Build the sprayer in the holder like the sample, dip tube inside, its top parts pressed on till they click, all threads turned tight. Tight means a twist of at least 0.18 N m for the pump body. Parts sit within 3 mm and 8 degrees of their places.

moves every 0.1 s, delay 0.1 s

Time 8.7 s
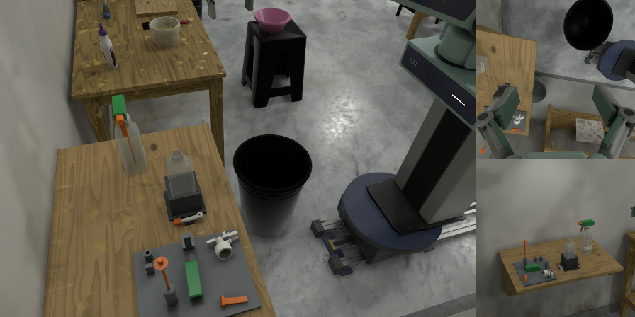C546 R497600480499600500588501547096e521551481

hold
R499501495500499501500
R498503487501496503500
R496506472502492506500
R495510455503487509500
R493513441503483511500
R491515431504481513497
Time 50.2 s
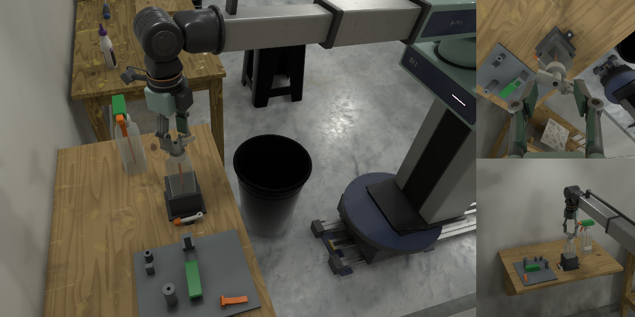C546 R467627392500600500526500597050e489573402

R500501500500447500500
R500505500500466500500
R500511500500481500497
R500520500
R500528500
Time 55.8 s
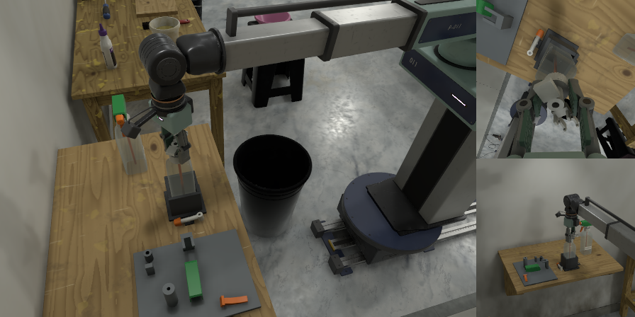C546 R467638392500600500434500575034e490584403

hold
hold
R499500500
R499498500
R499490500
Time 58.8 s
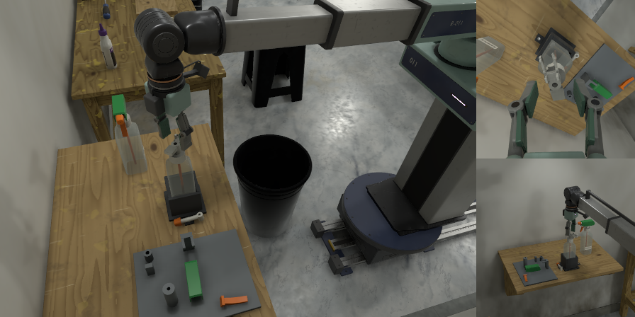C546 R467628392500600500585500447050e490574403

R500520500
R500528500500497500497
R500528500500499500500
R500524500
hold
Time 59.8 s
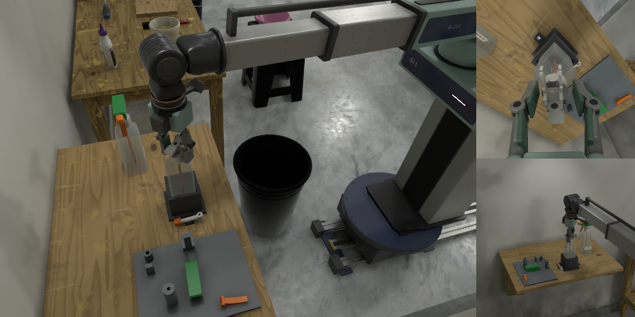C546 R467639392500600500588500453047e490584403

R500500500500500500460
R500500500500500500462
hold
hold
R500500500500512500500
R500500500500532500500
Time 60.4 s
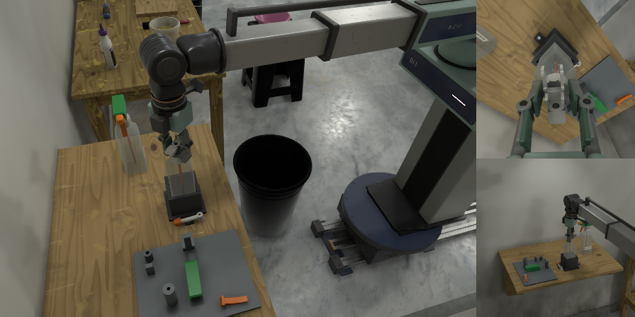C546 R467639392500600500587500451035e490584403

R500500500500553500500
R500500500500565500500
R500500500500571500500
R500500500500573500500
R500500500500567500500
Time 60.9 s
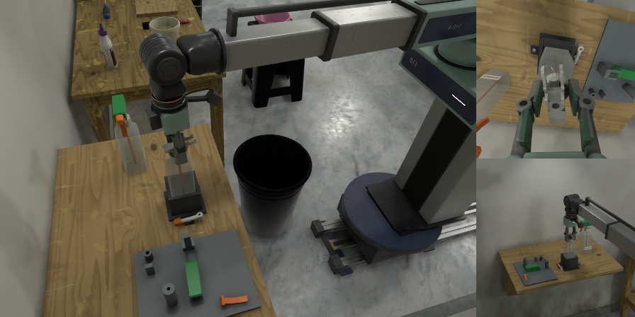C546 R467639392500600500527500404035e490584403

R500500500500555500500
R500500500500541500500
R500500500500529500500
R500500500500519499500
hold
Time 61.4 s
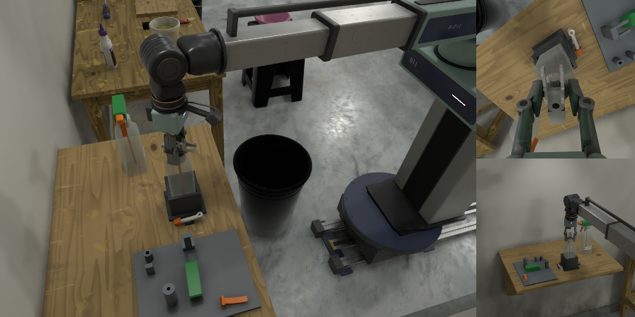C546 R467639392499600500472500404035e490584403

hold
R501500500500502500500
hold
hold
hold
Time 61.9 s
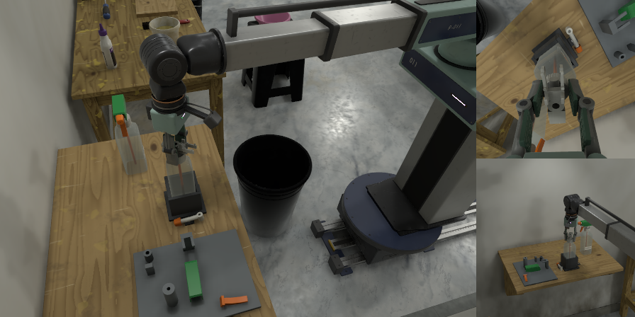C546 R467639392499600500468499405035e490584403

R500500500500500499517
hold
hold
hold
hold
hold
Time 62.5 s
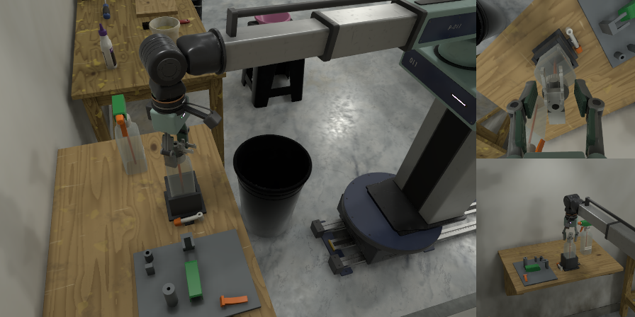C546 R467639392500600500468500405052e490584403

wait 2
R500494500
R500486500
R500473500500499500500
R501463499500497500500
R501460498500492500500
R503461496500486500500
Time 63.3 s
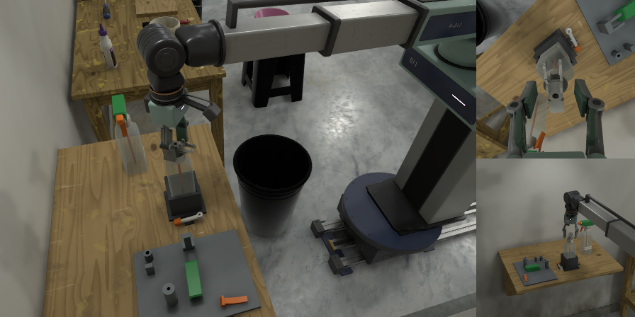C546 R467631392500600500469500405052e490575402

R504469493500481500500
R506477489500477500500
R508485486500474500500
R509492482500473500500
R510497480500473500500
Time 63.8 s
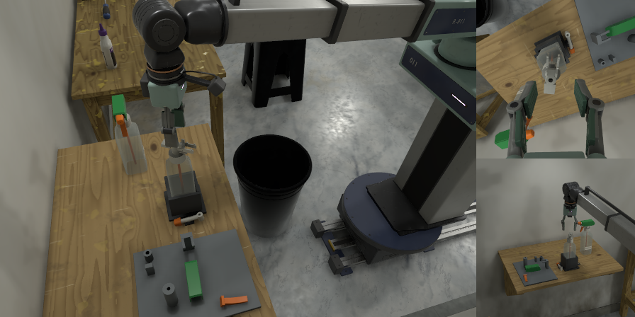C546 R469620388500600500495500400052e492568399

R511501479500473500500
R511505479500473500500
R511507479500473500500
R511509479500473500500
R511510480500473500500
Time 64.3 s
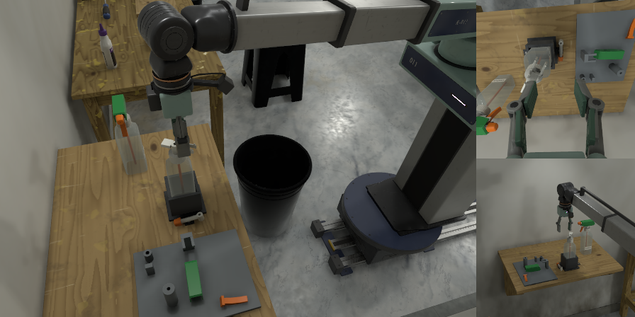C546 R473621380500600500531500405052e495569392

R511511481500473500500
R511512481500473500497
R511513481500473500500
R510513481500473500497
R510513481500473500500
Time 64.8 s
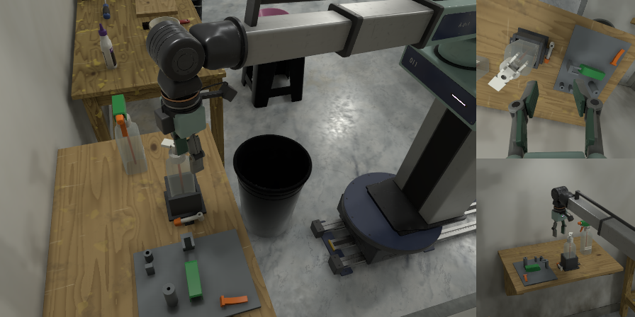C546 R477626373500600500562500422048e499573385

R510513481500473500500
R510514481500473500500
R510514482500473500500
R509515483500474499497
R510514482499474499496
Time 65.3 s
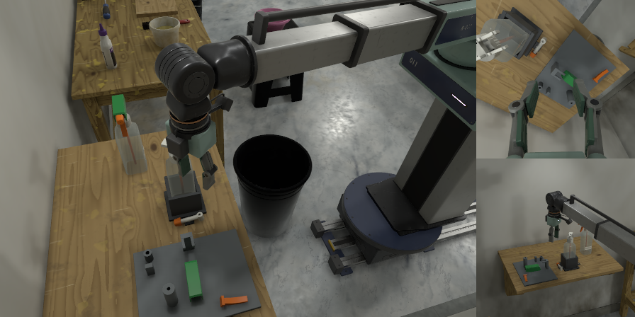C546 R481631366500600500586500449046e502578379

R510514482499473499500
R510514482499473500500
R510515483500473500500
R509516483500473500500
R509516483500473500497
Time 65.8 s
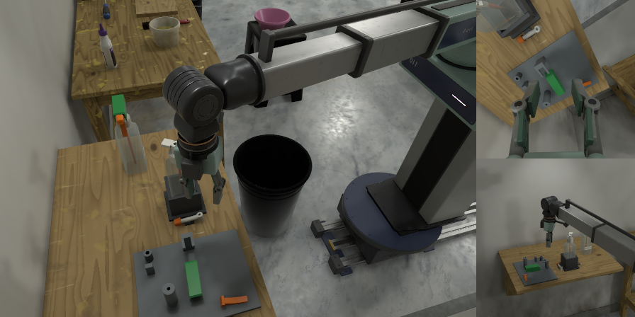C546 R484636359501600500598499482044e505582373

R509516482500473500500
R509516482500473500500
R509516483500473500500
R509516483499473500500
R510516483499473500497
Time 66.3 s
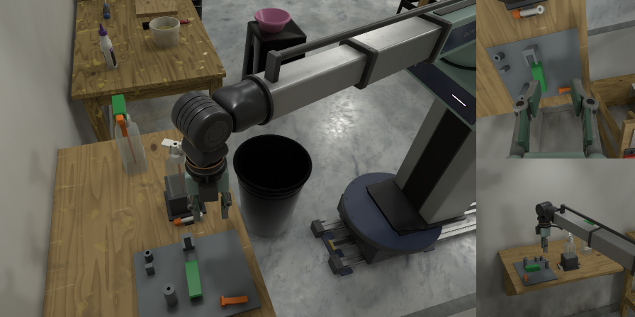C546 R488643352501600500598499518041e507588367

R510516483499473500500
R509516483500474500500
R509516484500474500500
R508516484500473500497
R509517484500473500500
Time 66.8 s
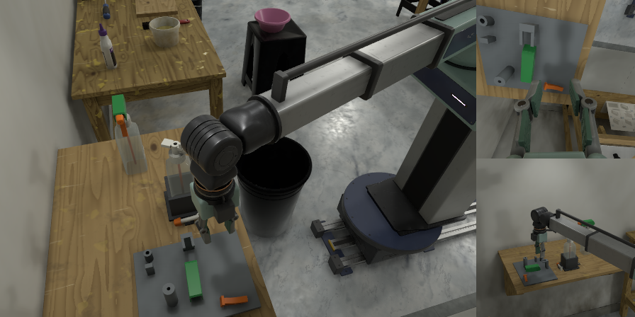C546 R491649346501600500586499551036e510593361

R509517483499473500500
R509518484499473500500
R509517484499473499500
R509517485500473499500
R509517484500473500500
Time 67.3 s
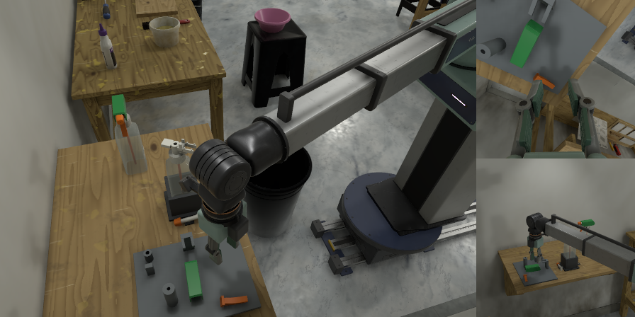C546 R495655340502600500562499578035e513599355

R509518484500473500500
R508518484500473500500
R508518485499473500500
R507518485499474500500
R508518485499474500500
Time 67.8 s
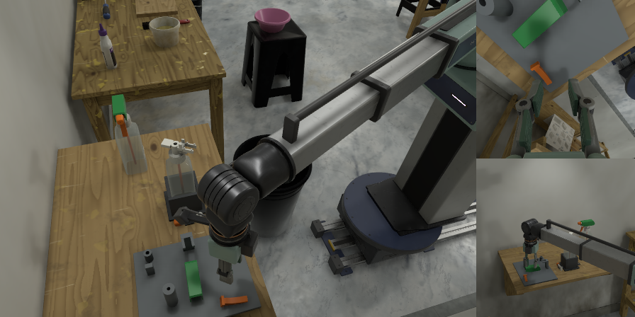C546 R498662333502600500531499595035e516605350

R508519485500474500500
R508519486500474500500
R507518488500475500500
R505515491499480500500
R503511494499485500500
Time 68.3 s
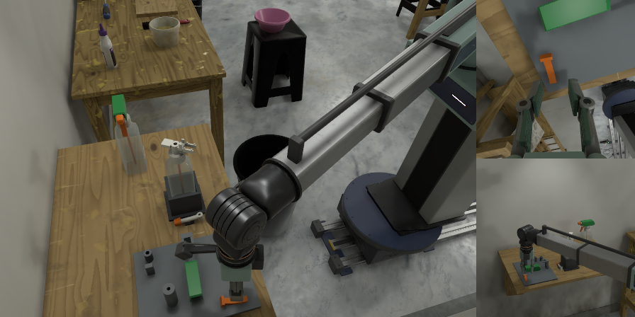C546 R501669328502600500497500600035e518612345

R502507496500491500500
hold
hold
hold
hold
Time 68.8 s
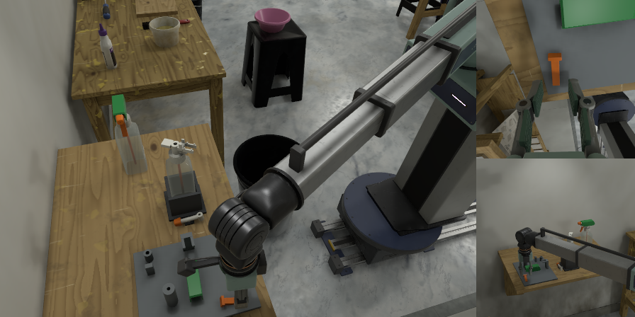C546 R501671327502600500487500599035e518613344

R500503500
R501507500500500500492
R501513501
R501518500500499500491
R501520500
R501519500
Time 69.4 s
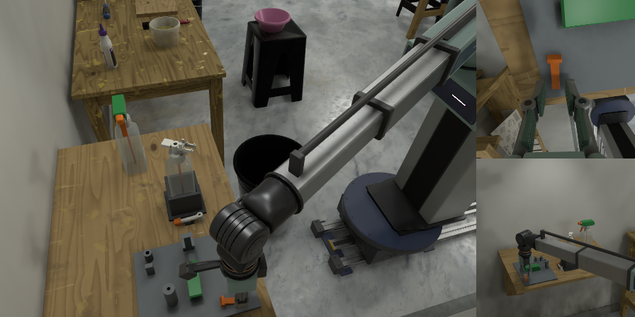C546 R501676327502600500486500599026e519617344

R501514500
R501510500
hold
R500503500
hold
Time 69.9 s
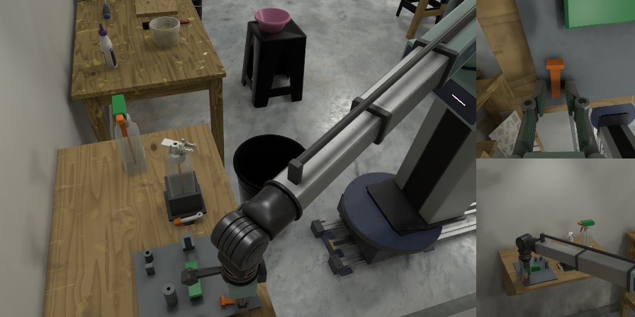C546 R502680327502600500486500599026e519621344

R500500500500500500474
hold
R500500500
hold
hold
hold
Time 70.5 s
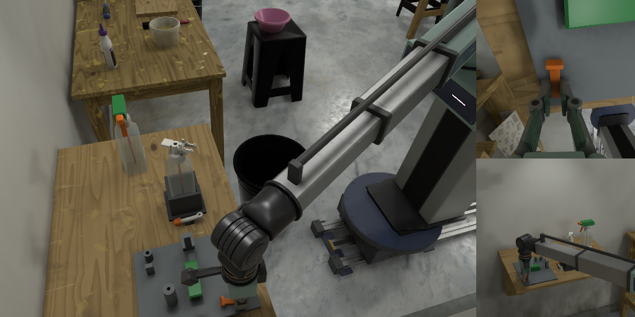C546 R502680327502600500486500599012e519621344

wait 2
R500494501
R499488503500500501500
R498478508500501504500
R497472516500503508500
R495469526500505514500
R493469534501506519500
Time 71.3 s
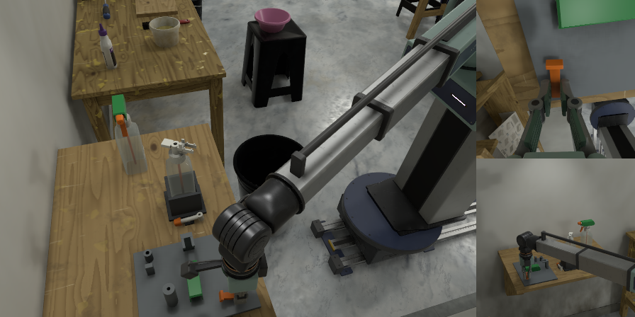C546 R501674330497600501487499599012e522614348

R491471540501507523500
R490472543501508525500
R490472544501508525500
R490472545501508525500
R490472544501508525500
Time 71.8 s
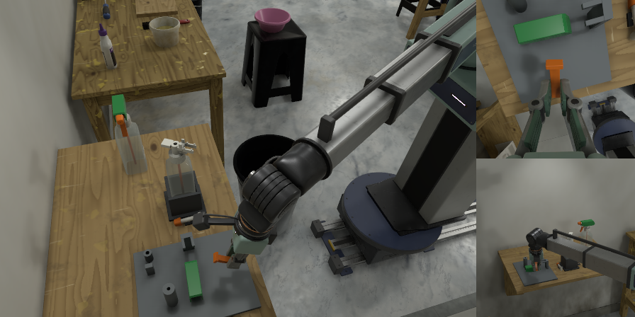C546 R498663345468595504498496600012e535608362

R489472545502508526500
R489472545502508526500
R489472545502508525500
R489473545501508525500
R488473545501508525500
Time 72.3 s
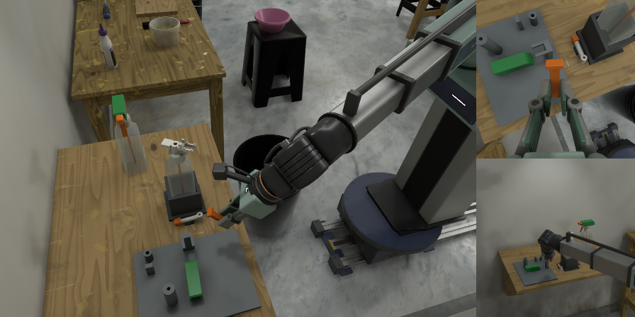C546 R494652362440579511510495599012e547606375

R488473544501508526500
R487473544501508525500
R485475542501508525500
R484477539501508523500
R486482531501506519500
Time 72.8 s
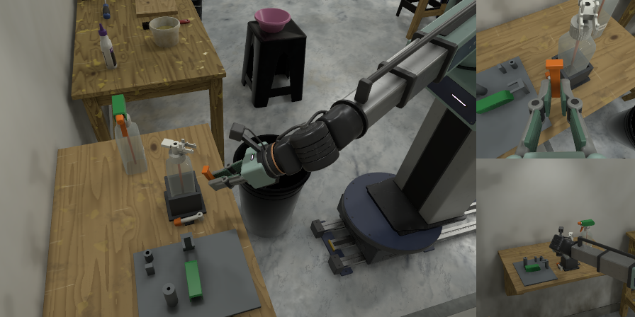C546 R489642379419556519522499598012e554610386

R488487523501505514500
hold
hold
hold
hold
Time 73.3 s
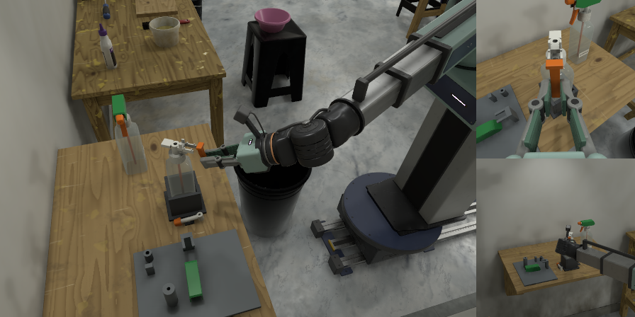C546 R485638386413543524527501596012e554612389

hold
R498500501
R497500502
R493500503
R491499503500500501500
R490499503
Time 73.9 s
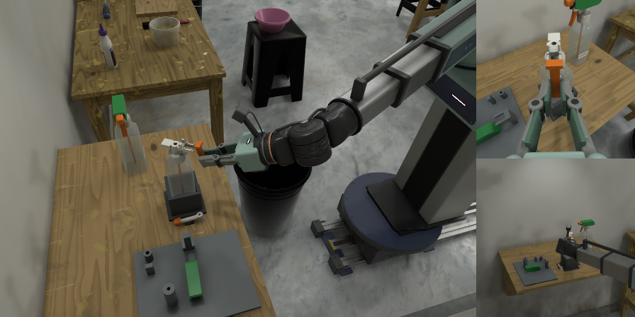C546 R484638387413542524527501596012e553612390

R491500502
hold
hold
hold
R501501500
R504501499501500499500
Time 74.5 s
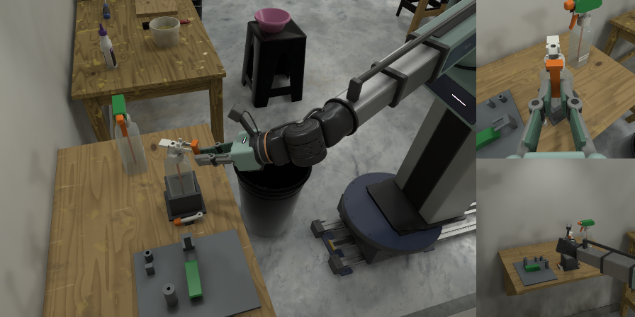C546 R482638387412541524527502596012e551612390

R508501498
R510500497
hold
hold
R502500499
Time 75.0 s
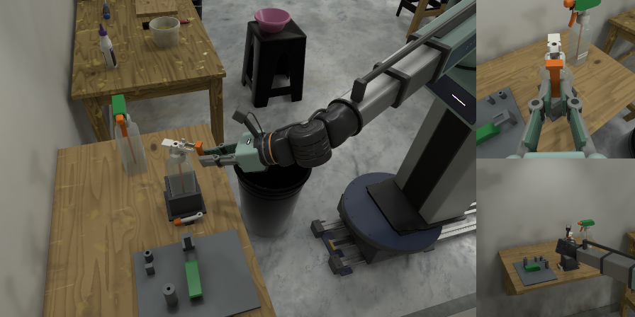C546 R485638387413542525528500596012e554612389

hold
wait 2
R500500501500499500500
R499500502499498500500
R496500503
R493500503499498500500
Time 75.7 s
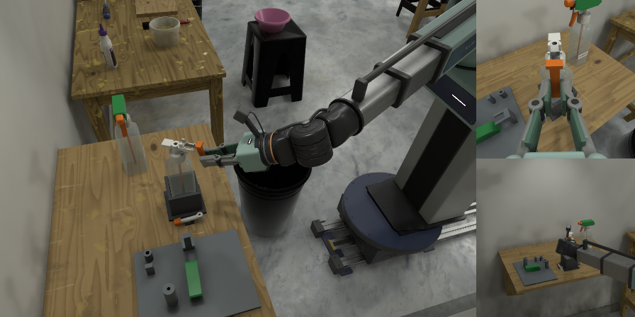C546 R485638387412542523526501597012e554612390

R492500503
R492500502
hold
R497500501
hold
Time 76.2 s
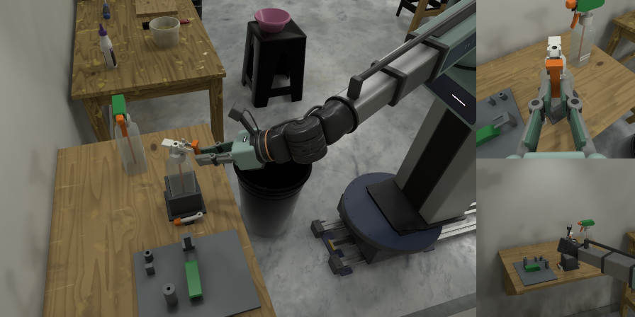C546 R482638388412542522525501597012e552612391

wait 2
R497501501501500500500
R495501502501501500500
R493502502
R493502502501501500500
R494502501
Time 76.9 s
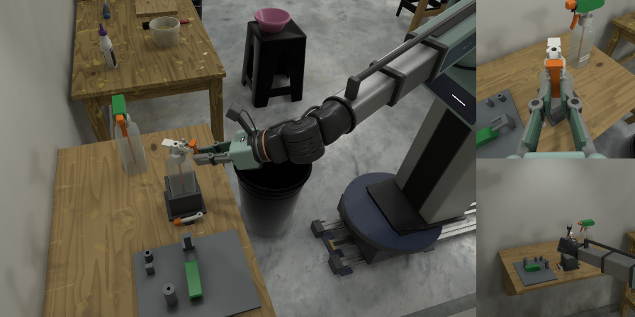C546 R481638388412542523526501597012e550613391

R496502501
R497502500501500502500
R498502500501500503500
R499502500501500503500
R499502500501500503500
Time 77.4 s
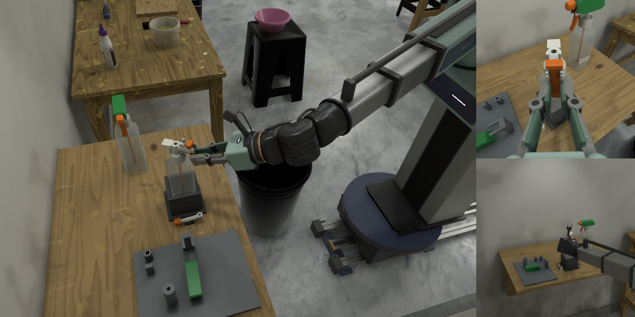C546 R479639389412540524526500597012e549614391

hold
hold
hold
hold
hold
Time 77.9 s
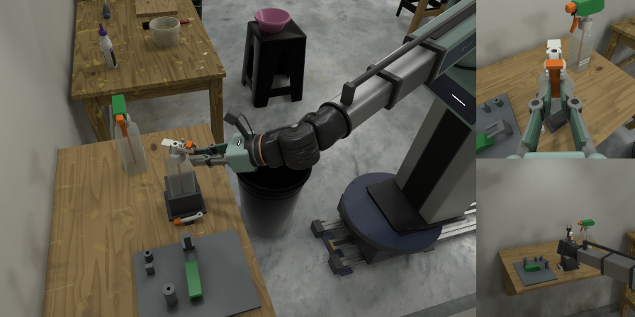C546 R479640389411538524526500597012e549616391

R500503500
R499506501
R498509501500500501500
R497511501
hold
R498511500
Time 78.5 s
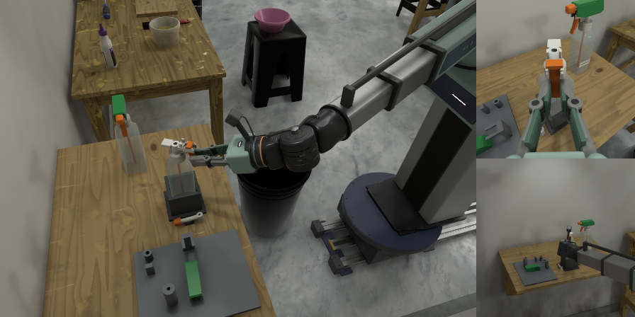C546 R479640389409535524526500597012e550618391

hold
hold
R498506500
R499503500500501498500
R499499500500501499500
R500496500500501501500
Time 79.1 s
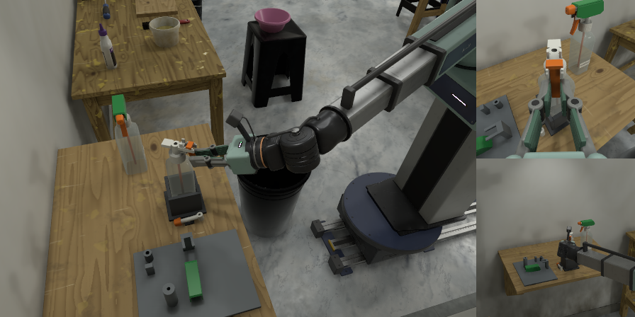C546 R479640389409535524526500597012e550618391

hold
hold
hold
R500498500
hold
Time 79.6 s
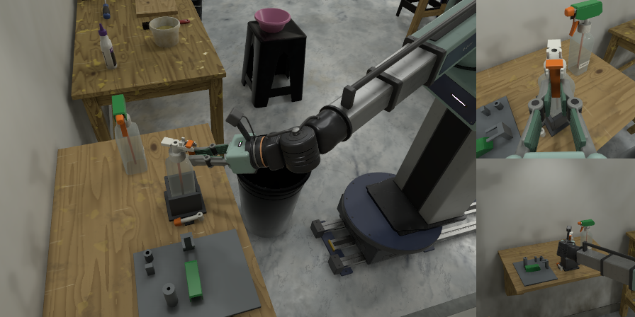C546 R479639389409534525527500596012e550617390

hold
hold
R500502500
R500504500
hold
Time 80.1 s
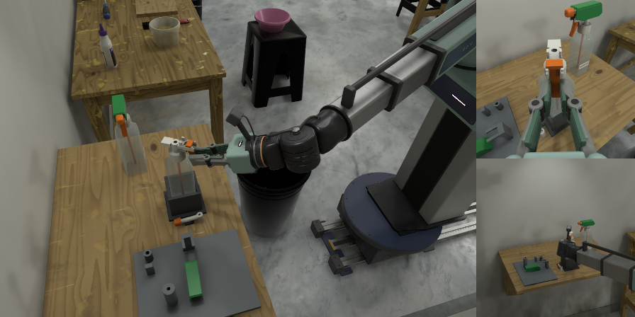C546 R479639389409534525527500596012e550617390

R500503500501500500511
R500501500
hold
hold
hold
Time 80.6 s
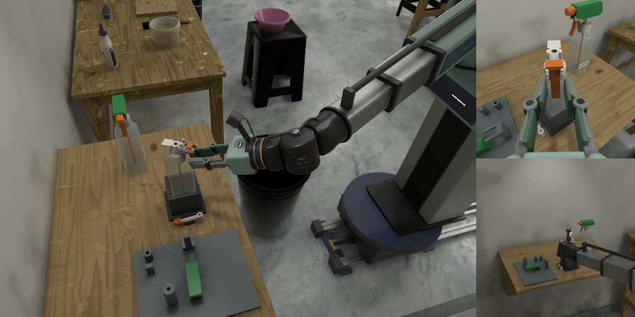C546 R479640389409534525527499596023e550618390

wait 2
R505498499499500500503
R510497497499501500523
R516496494499503499500
R517498491498506497536
R512505489497511494500
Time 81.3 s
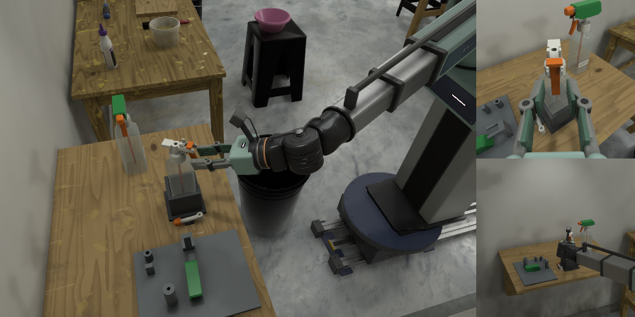C546 R482639388410535526528500596053e553617388

R504511488495515492510
R496518487494518490500
R491521487493520490517
R489523487493521489500
R489524487493522489514
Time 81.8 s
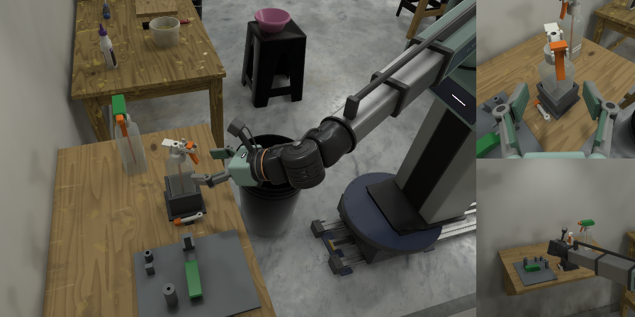C546 R483644383421546541547503588087e544616375

R489524488493522489500
R489524488493522488500
R488524488493522488500
R488524488493522488500
R488525488493522489500
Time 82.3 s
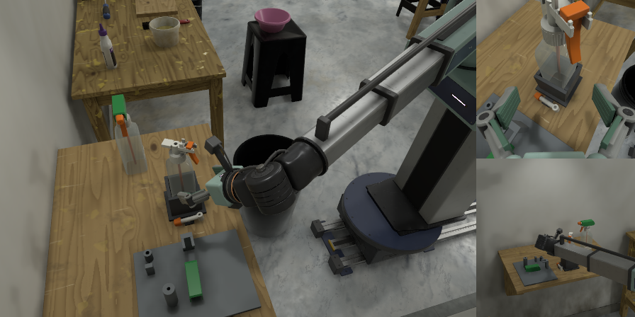C546 R478653379443561555571502571095e527617363

R489525489493522489500
R489525489493522489500
R489525489493522488500
R489525490493521488500
R489525491493521489500
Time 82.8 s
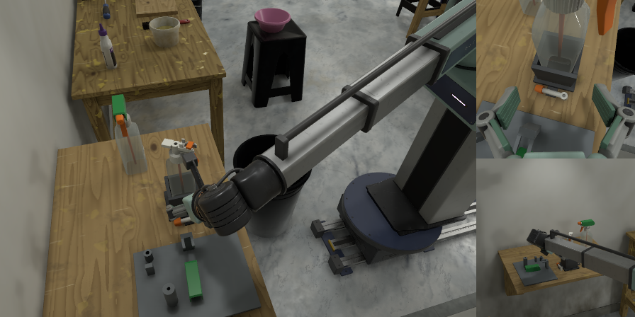C546 R474663374470573562588496548095e508620355

R490525493493521489500
R492524495493520490500
R494520497494516492500
R496515499496512494500
hold
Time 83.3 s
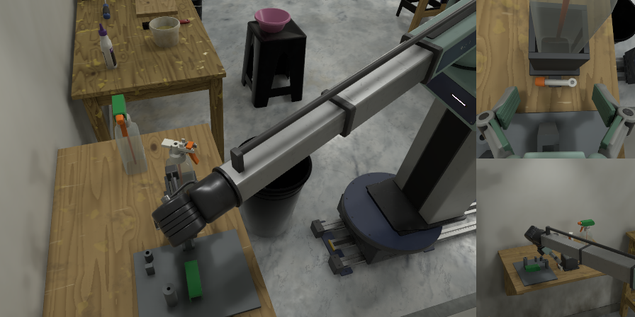C546 R470672372496580559596487525095e492624354

hold
hold
hold
R500503502499500500500
R501506504499500500493
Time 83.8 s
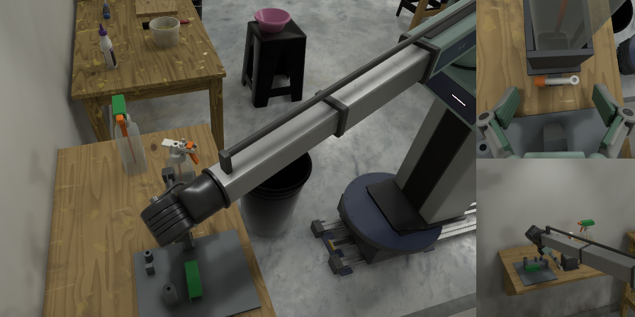C546 R470674372500581558597485521095e490625354

R501511507498500500500
R501515510498501500492
R501517511
R501516512499501501500
R501513509
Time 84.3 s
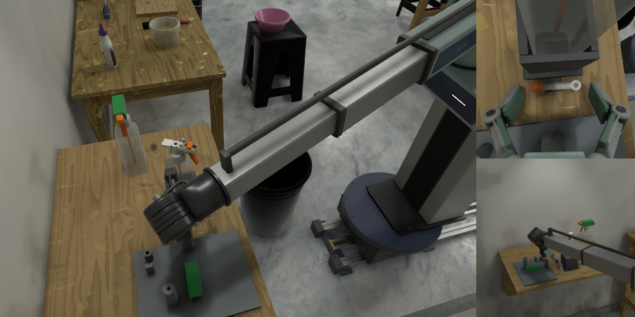C546 R471679375500582557597486520087e490629358

R500509506
R500505503499500500500
hold
R500500501
hold
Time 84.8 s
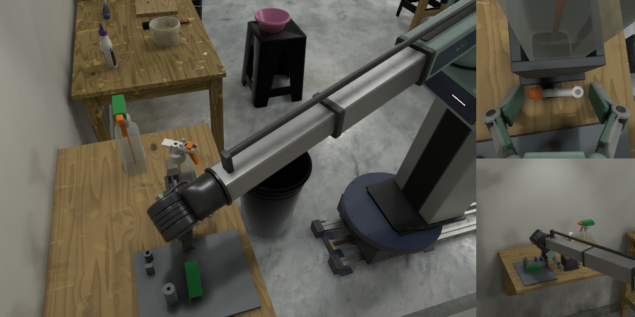C546 R471681377500583556597486520087e491630360

R500500500500500500460
R500500500500500500460
R500500500500500500460
hold
R500500500500500500460
R500500500500500500490
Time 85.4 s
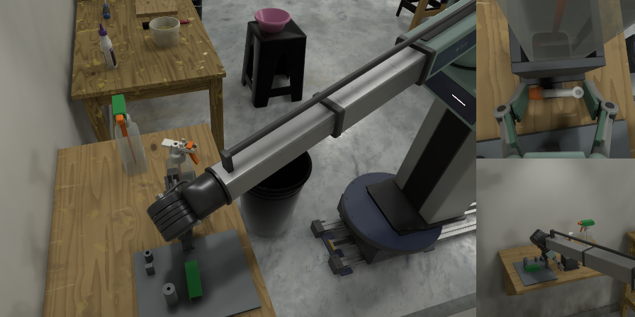C546 R471681377500583556597486520072e491630360

R500500500500500500490
R500500500500500500490
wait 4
R500493500
R500488500
R500487500
hold
hold
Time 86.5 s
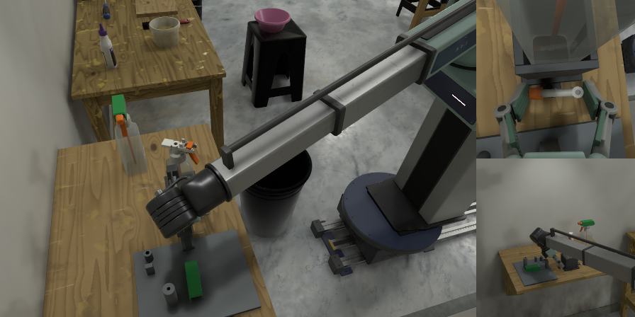C546 R471678377500583556597486520072e491627360

hold
hold
R500480500
R500461500
R500442500500501501500
R500436500499503502500
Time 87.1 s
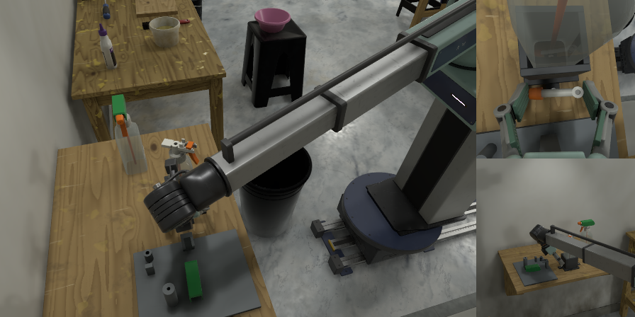C546 R471669377500583556597486520072e491619360

R500442498498507504500
R500451497496512506500
R501462496494517509500
R501470495492520510500
R501474494492522511500
